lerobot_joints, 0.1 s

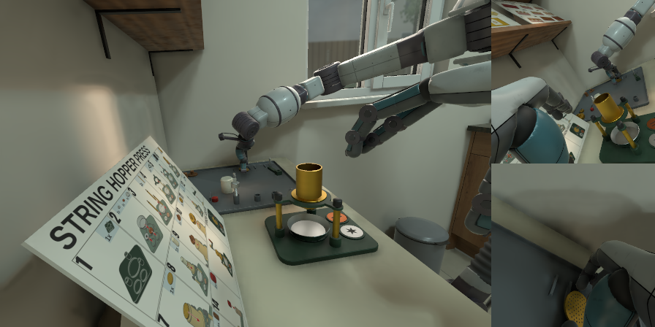R joints 90 55 -93 80 50 -89 122, 742 -537 7, 0 0 -100, 1 -100 0, 32, tips 24 21 134, 24 92 135, 8 54 93. L joints -20 110 15 133 44 2 40, 536 192 234, 26 -36 -90, -51 73 -45, 119, tips 21 14 152, 30 -130 154, 6 -130 154. Torso joints 517. Base. Camera 742 435 344, -1 -95 -30, -100 4 -7
{"right_j1.pos": 89.6, "right_j2.pos": 54.6, "right_j3.pos": -93.2, "right_j4.pos": 80.3, "right_j5.pos": 49.9, "right_j6.pos": -89.2, "right_j7.pos": 122.4, "right_grip.pos": 27, "right_thumb_x.pos": 24.1, "right_thumb_y.pos": 21.0, "right_thumb_z.pos": 133.7, "right_index_x.pos": 24.5, "right_index_y.pos": 92.3, "right_index_z.pos": 134.6, "right_middle_x.pos": 8.4, "right_middle_y.pos": 54.2, "right_middle_z.pos": 92.5, "left_j1.pos": -19.8, "left_j2.pos": 110.0, "left_j3.pos": 15.0, "left_j4.pos": 132.9, "left_j5.pos": 44.1, "left_j6.pos": 2.3, "left_j7.pos": 40.4, "left_grip.pos": 100, "left_thumb_x.pos": 21.4, "left_thumb_y.pos": 13.6, "left_thumb_z.pos": 151.9, "left_index_x.pos": 29.9, "left_index_y.pos": -129.7, "left_index_z.pos": 153.6, "left_middle_x.pos": 5.8, "left_middle_y.pos": -130.3, "left_middle_z.pos": 154.4, "t1.pos": 516.7, "forward.pos": 0.0, "left.pos": 0.0, "turn_left.pos": 0.0}

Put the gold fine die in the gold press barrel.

{"right_j1.pos": 89.6, "right_j2.pos": 54.6, "right_j3.pos": -93.2, "right_j4.pos": 80.3, "right_j5.pos": 49.9, "right_j6.pos": -89.2, "right_j7.pos": 122.4, "right_grip.pos": 28, "right_thumb_x.pos": 24.2, "right_thumb_y.pos": 21.3, "right_thumb_z.pos": 133.6, "right_index_x.pos": 24.0, "right_index_y.pos": 92.7, "right_index_z.pos": 134.5, "right_middle_x.pos": 9.1, "right_middle_y.pos": 54.2, "right_middle_z.pos": 92.7, "left_j1.pos": -19.8, "left_j2.pos": 110.0, "left_j3.pos": 15.0, "left_j4.pos": 132.9, "left_j5.pos": 44.1, "left_j6.pos": 2.3, "left_j7.pos": 40.4, "left_grip.pos": 100, "left_thumb_x.pos": 21.3, "left_thumb_y.pos": 13.5, "left_thumb_z.pos": 151.9, "left_index_x.pos": 30.0, "left_index_y.pos": -129.6, "left_index_z.pos": 153.6, "left_middle_x.pos": 5.8, "left_middle_y.pos": -130.1, "left_middle_z.pos": 154.5, "t1.pos": 516.8, "forward.pos": 0.1, "left.pos": 0.1, "turn_left.pos": 0.0}
